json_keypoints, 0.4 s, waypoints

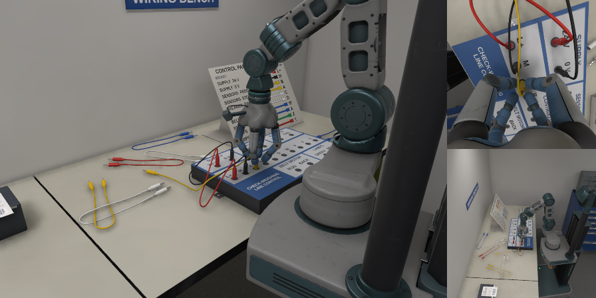R 337 -169 906, 0 0 -100, 31 -95 0, 25, tips 0 -22 158, 22 0 158, 0 22 158, -22 0 158. Base. Camera -93 601 1317, 53 -75 -41, -82 -58 0
{"arm": {"points": [337.1, -169.1, 1026.4, 329.9, -147.5, 906.4, 344.0, -190.4, 906.4], "thumb": [0.0, -21.9, 157.6], "index": [22.1, 0.0, 157.6], "middle": [0.0, 22.2, 157.6], "ring": [-22.1, 0.0, 157.6]}, "base": [0.0, 0.0, 0.000]}

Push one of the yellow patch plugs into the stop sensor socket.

{"arm": {"points": [337.1, -169.1, 1051.4, 329.5, -146.1, 931.4, 344.5, -191.9, 931.4], "thumb": [0.0, -22.0, 157.8], "index": [23.6, 0.0, 157.3], "middle": [0.0, 23.7, 157.7], "ring": [-23.6, 0.0, 157.3]}, "base": [0.5, 0.0, 0.000]}
